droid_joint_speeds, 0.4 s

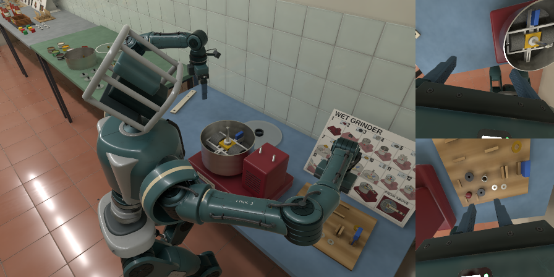R joints 106 52 -107 81 101 -87 8, 526 -338 190, 0 1 -100, 32 -95 -1, 38. L joints 142 56 -114 113 124 -99 43, 360 249 353, -1 0 -100, -18 -98 0, 110. Torso joints 327. Base. Camera -78 -680 952, 34 68 -65, 88 -47 -4

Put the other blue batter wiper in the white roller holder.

[-0.30, 0.09, 0.02, -0.51, -0.09, 0.17, -0.63, 0.66, 0.00, 0.00, 0.00, 0.00, 0.00, 0.00, 0.00, 0.00, 0.000, 0.000, 0.000, 0.000]
